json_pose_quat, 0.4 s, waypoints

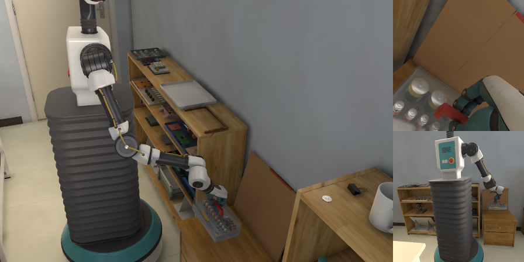R 470 -414 632, -1 0 -100, 98 18 -1, 2, tips 14 38 123, 22 56 125, 6 54 125, -10 43 56, -22 42 51. Base. Camera 48 -1570 1723, 23 83 -50, 97 -25 3
{"arm": {"position": [0.470, -0.414, 0.632], "rotation": [0.004, -0.642, -0.767, 0.001], "gripper": 0.002, "thumb": [0.014, 0.038, 0.123], "index": [0.022, 0.056, 0.125], "middle": [0.006, 0.054, 0.125], "ring": [-0.010, 0.043, 0.056], "little": [-0.022, 0.042, 0.051]}, "base": [0.000, 0.000, 0.000]}

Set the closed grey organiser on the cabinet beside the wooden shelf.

{"arm": {"position": [0.471, -0.414, 0.554], "rotation": [0.005, -0.642, -0.767, -0.002], "gripper": 0.000, "thumb": [0.017, 0.057, 0.116], "index": [0.020, 0.042, 0.119], "middle": [0.005, 0.043, 0.119], "ring": [-0.010, 0.042, 0.056], "little": [-0.021, 0.041, 0.052]}}
